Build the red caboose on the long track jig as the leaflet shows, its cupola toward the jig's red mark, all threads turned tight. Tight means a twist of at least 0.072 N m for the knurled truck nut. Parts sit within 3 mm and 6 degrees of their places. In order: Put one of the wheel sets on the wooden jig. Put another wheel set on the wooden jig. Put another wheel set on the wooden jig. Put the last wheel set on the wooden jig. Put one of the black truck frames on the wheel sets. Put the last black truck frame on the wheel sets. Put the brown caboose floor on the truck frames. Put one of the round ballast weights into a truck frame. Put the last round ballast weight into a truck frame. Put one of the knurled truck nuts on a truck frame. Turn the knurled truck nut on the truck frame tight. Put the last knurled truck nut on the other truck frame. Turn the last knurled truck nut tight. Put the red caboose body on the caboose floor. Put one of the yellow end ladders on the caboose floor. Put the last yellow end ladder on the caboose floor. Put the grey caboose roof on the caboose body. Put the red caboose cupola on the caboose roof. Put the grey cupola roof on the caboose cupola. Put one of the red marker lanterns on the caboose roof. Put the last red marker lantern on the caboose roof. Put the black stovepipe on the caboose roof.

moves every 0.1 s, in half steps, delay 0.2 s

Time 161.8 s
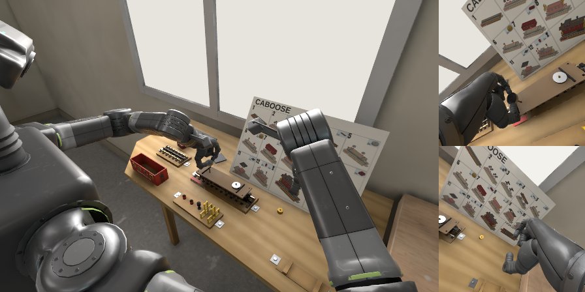C535 R548597345500600500565500576023t516520606i516574607m506543574r490540566l478539560e535572250 L489626400500600500436500424013t517473606i518435608m506455565r490458557l479459552e409596426

hold
hold
hold
hold
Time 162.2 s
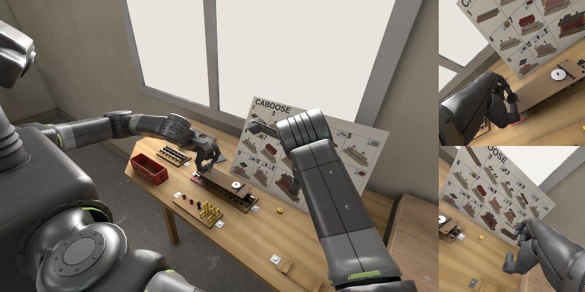C535 R548597345500600500565500576023t516520606i516574607m506543574r490540566l478539560e535572250 L489628400500600500436500424013t517473606i518435608m506455565r490458557l479459552e409597426

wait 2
L498500500502500500500
L498504498502500502500
L498506498502500502500
L498508498
L498508500
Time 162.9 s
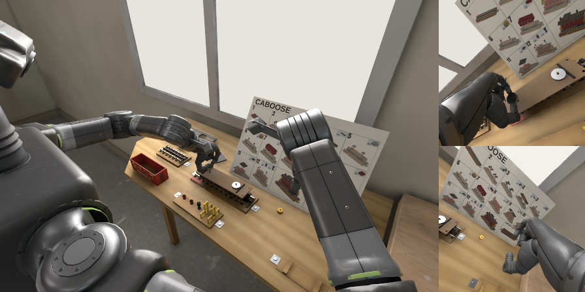C535 R548597345500600500565500576023t516520606i516574607m506543574r490540566l478539560e535572250 L489629400499600501435500424013t517473606i518435608m506455565r490458557l479459552e409597426

L498506500
L498504500
hold
hold
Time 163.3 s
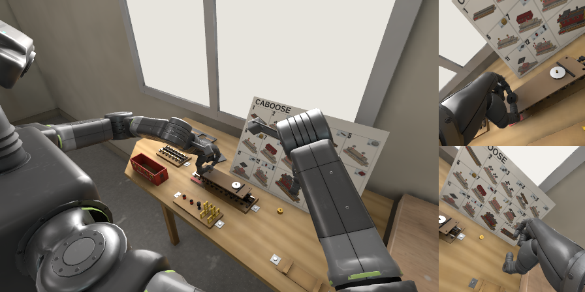C535 R548597345500600500565500576023t516520606i516574607m506543574r490540566l478539560e535572250 L489630400499600501435500424013t517473606i518435608m506455565r490458557l479459552e409598425

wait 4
L498502500
L498506500
L496510500
L496510500
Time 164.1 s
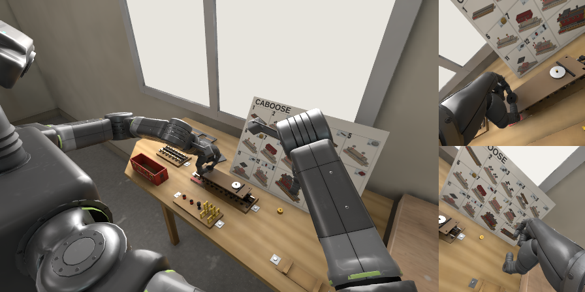C535 R548597345500600500565500576023t516520606i516574607m506543574r490540566l478539560e535572250 L489631400499600501435500424013t517473606i518435608m506455565r490458557l479459552e409598425

L498508500
L498506500t501498499
hold
L496502498t501499500i501504499
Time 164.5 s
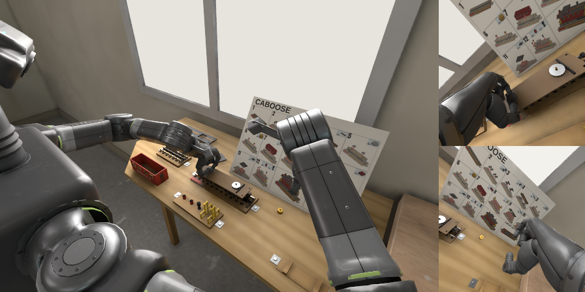C535 R548597345500600500565500576023t516520606i516574607m506543574r490540566l478539560e534572250 L489633400499600501436500424013t517473606i518435608m506455565r490458557l479459552e409599425

Lt500500499i500501500
Lt499501500i500499500
L498498500t499502500
Lt499502500i500498500
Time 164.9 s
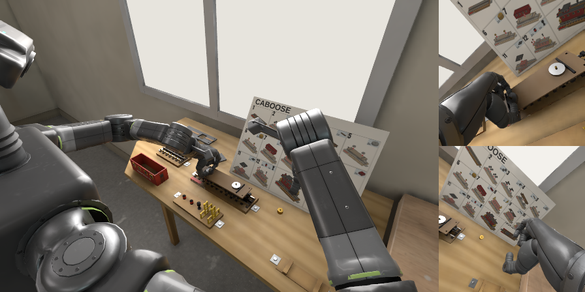C535 R548597345500600500565500576023t516520606i516574607m506543574r490540566l478539560e534572250 L489634400499600501436500424014t518473606i518434608m506455565r490458557l479459552e408600425

Lt500503500i500498500
Lt499506500i499493499m500500501r500501501l500500501
Lt500504500m500501505r500500503l500500503
Lm500501507r500500504l500501503
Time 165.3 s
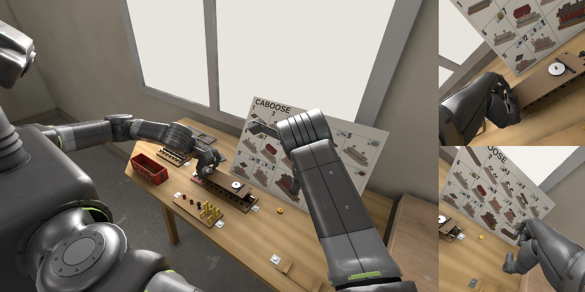C535 R548597345500600500565500576023t516520606i516574607m506543574r490540566l478539560e534572250 L489634400499600501435500424017t517476606i518432608m506455565r490458557l479459552e409600425

Lm500501507r500501503l500501503
L498496500r500500502
L498490498m500500503r500500502l500500502
L496480498r500500502
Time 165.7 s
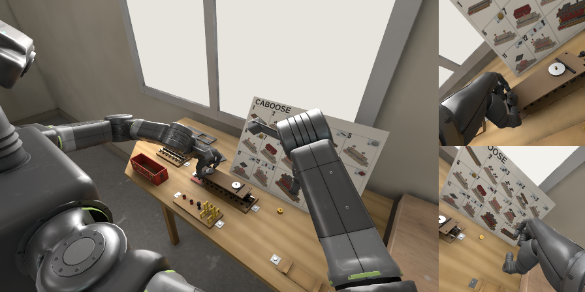C535 R548597345500600500565500576023t516520606i516574607m506543574r490540566l478539560e535572250 L489634400499600501435500424023t517480607i517426607m506456572r490459561l478460556e409600425

L496468498r500500502l500500502
L498460500r500500502
L498462500r500500502
L498472500
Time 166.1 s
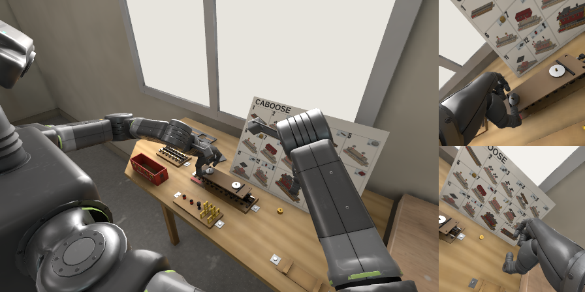C535 R548597345500600500565500576023t516520606i516574607m506543574r490540566l478539560e535572250 L489630400499600501436500424023t517480606i517426607m506456574r490459564l478460558e410597425

L498484500r500501501l501501501
hold
Lr500501501
hold
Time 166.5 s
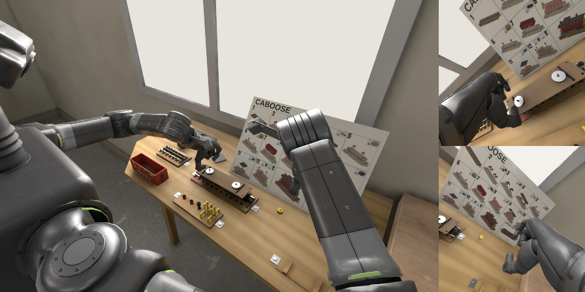C535 R548597345500600500565500576023t516520606i516574607m506543574r490540566l478539560e535572250 L489625400499600501435500424023t517480606i517426607m506456574r490459565l478460559e410596425

hold
Rt501500501i500501502m500500501
Rt501495509i500507511m499501512
Rt503485516i501519517m499514535
Rt501474516i505527514m499537547
Rt498473509i507522506m501558538
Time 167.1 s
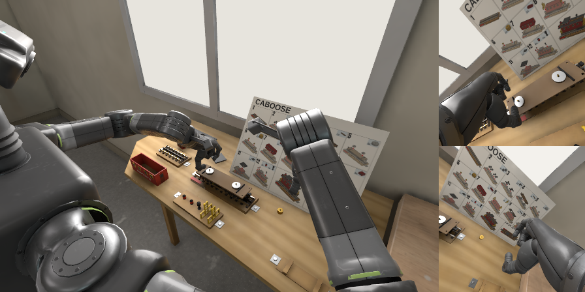C535 R548597345500600500565500576033t517515615i516583619m505544588r490540566l478539560e535572250 L489625400499600501435500424023t517480606i517426607m506456574r490460566l479461559e410596425

Ri505511500m501544518
Ri503504499m501528502
Rm501512499
hold
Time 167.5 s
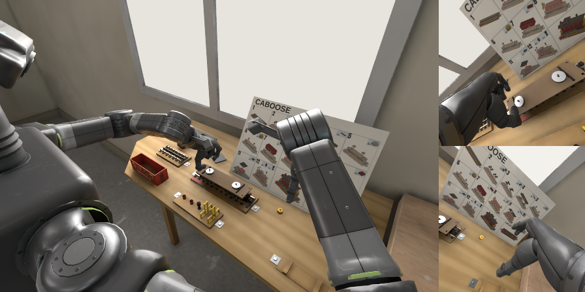C535 R548597345500600500565500576096t516489623i523605625m506599626r490540566l478539560e535572250 L489625400499600501435500424023t517480606i517426607m506456574r490460566l479461559e410596425

Rm500504500
hold
R496502502500492500500t500509501i500495501m500494500 L485492509e488490509
R496514508500480500500t500515501i500489501m500488500 L463484524
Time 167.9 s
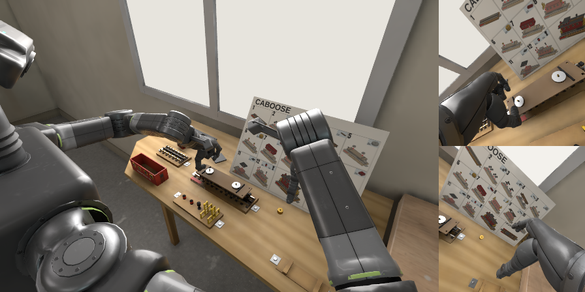C535 R548597345500600500565500576096t515488623i523606624m506606625r490540566l478539560e535572250 L489625400499600501435500424023t517480606i517426607m506456574r490460566l479461559e410596425

R495524514500470500500t499515501i500488501 L440472544
R493528516500462498500t499512500i500488500m500489500 L421466561
R493530516500458498500t500512500i500489500m500488500 L410462569
R495532516500458500500t500514500i500489500m500488500 L406462570e390474531
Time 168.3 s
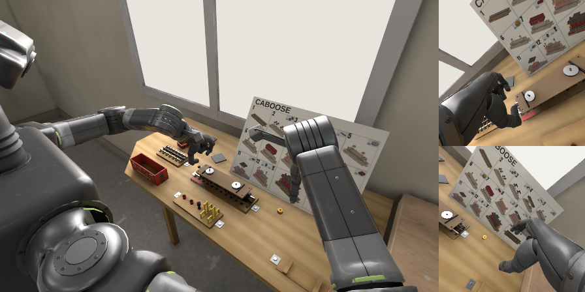C535 R548601347500600500552500585077t515503625i523594626m506595625r490540566l478539560e534573250 L481622406499600501435500424023t517480606i517426607m506456574r490460566l479461559e404594429

R495534518500456500500t500513500i500489500m500488500 L406460570
R495536518500454500500t500511500i500488500m500488500 L408458570
R495536518500454500500t500509500i500488500m500488500e507504518 L408460570
R495536520502454500500t500498500i500499500m500499500 L408462570498500500500
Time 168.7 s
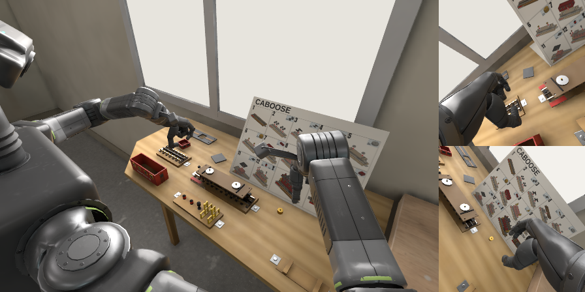C535 R547609351500600500519500598044t515519625i523578626m506579626r490540566l478539560e535575251 L460613422499600501435500424023t517480606i517426607m506456574r490460566l479461559e376588436

R495534520502454500500t500504499i500497499m500497499r500500499l500500499 L406460572
R495536518500454500500t500501500i500497500m500497500r501500500l501500500 L408460572
R495534518500454500500i500498500m500498500 L408460570
R497534518500454500500t501507499i500496500m500496499r500500499l501500499 L410462568
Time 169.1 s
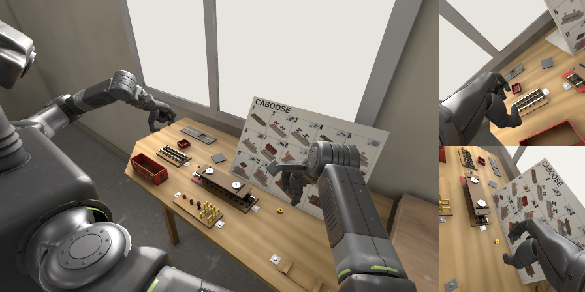C535 R547617355500600500487500599034t515523624i523572625m506573625r490540565l478539559e537577256 L441605437499600500435500424023t517480606i517426607m506456574r490460566l479461559e353584434

R497534518500456498500t500501500i500498500m500498500r499500500l500499500 L417464561500500498500
R497536518502456498500t500503499m500498499l499500500 L433470552e436474470
R495536518500454500500t500508498i500495499m500495499r500501498l500500498 L454480535e459482478
R497536518500454500500t500501500i500499500m500499500r500500501l500501500 L479490515
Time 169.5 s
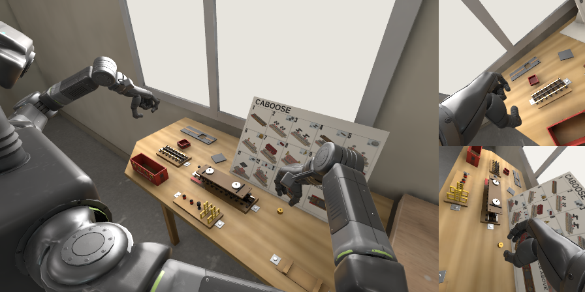C535 R546625359500600500456500590028t515527624i523569625m506569625r490540565l479539559e539581265 L425598450500600500435500424023t517480606i517426607m506456574r490460566l479461559e335579427

R497534516500456500500t500504500i500497500m500498500r500500499l501500499
R499530514502462500500t500494501i500502500m500502501r500500502l500500501
R499524512500470500500t500495501i500501500m500501501
R496518508500478498500l500500501
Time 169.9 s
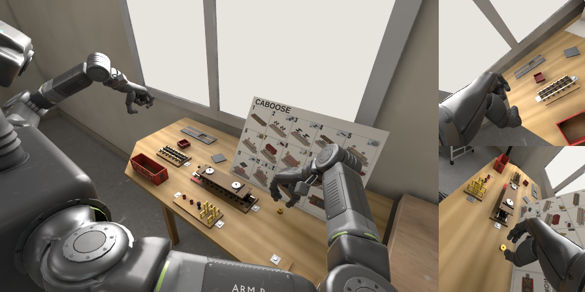C535 R546632363499600500431499573022t515530624i523567625m506567625r490540565l479539559e540585275 L422597452500600500435500424023t517480606i517426607m506456574r490460566l479461559e333578426

R496512504500486498500
R498508500
R500504498
hold
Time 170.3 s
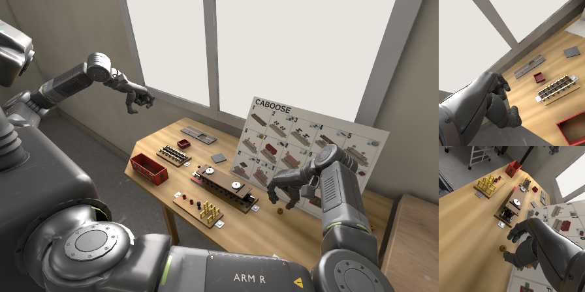C535 R545636364500600500423500564028t515525624i523568625m506568626r490540566l478539559e540586279 L422597452500600500435500424023t517480606i517426607m506456574r490460566l479461559e333578426

R500500498
hold
hold
hold
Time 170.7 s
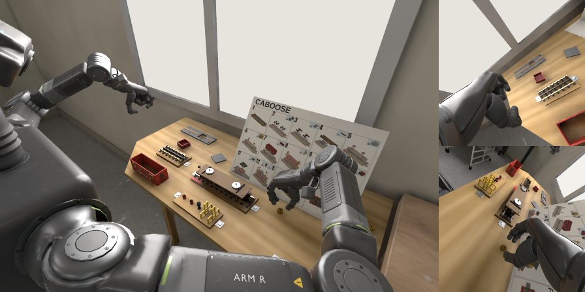C535 R545636364500600500424500565028t515525624i523568625m506568626r490540566l478539559e540586279 L422597452500600500435500424023t517480606i517426607m506456574r490460566l479461559e333578426

hold
hold
L500498496
R500496498
hold
R500498498
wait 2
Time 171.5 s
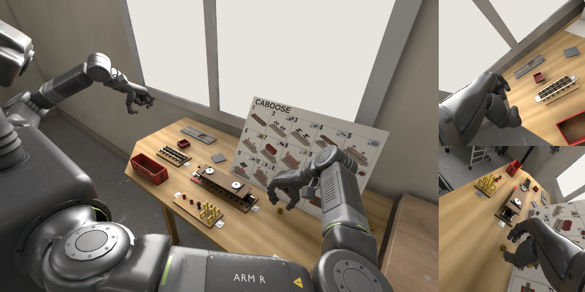C535 R546636364500600500424500565028t515525624i523568625m506568626r490540566l478539559e540586279 L422597452500600500435500424023t517480606i517426607m506456574r490460566l479461559e333578426

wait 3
R498508498
R498520498
R498528498
R498526498t500503500i500498500m500497500
R498520498t500506500i500496500m500495500
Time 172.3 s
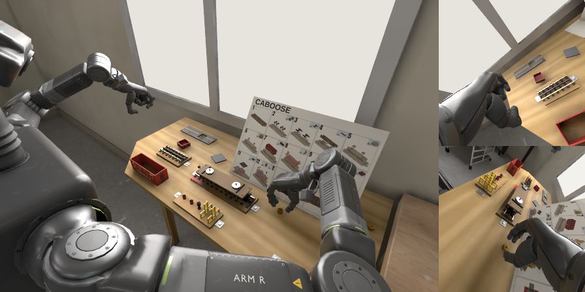C535 R545640364500600500424500565028t515525624i523568625m506568626r490540566l478539559e540588279 L422597452500600500435500424023t517480606i517426607m506456574r490460566l479461559e333578426

R500510498m500494500
R500504500t500505500i500496500m500494500
Rt500504500i500496500m500494500e502494502
Rt500504500i500496500m500494500
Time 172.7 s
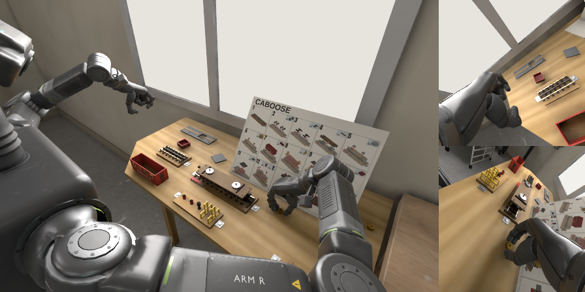C535 R545643364500600500424500565018t515531624i523565625m506563626r490540566l478539559e540589279 L422597452500600500435500424023t517480606i517426607m506456574r490460566l479461559e333578426

Rt500505500i500496500m500494500
Rt500500499i500496500m500500499
Rt500500499i500495500
Rt500506499i500499500m500496499
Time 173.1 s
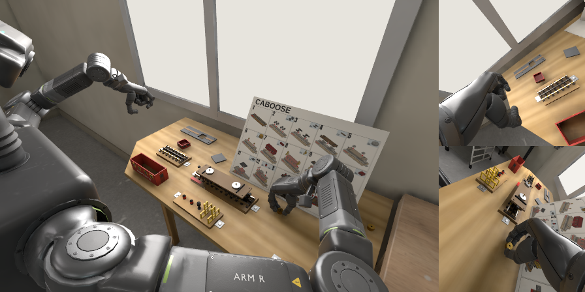C535 R545643364500600500424500565012t515532625i523560625m506559626r490540566l478539559e540588280 L422597452500600500435500424023t517480606i517426607m506456574r490460566l479461559e333578426

Rt501511498i500499499m500493498r500500498l501500499 L500498498
Rm500494499r500500497l501500497
Rt501511497i499497499
Ri499496499m499494498r500500497
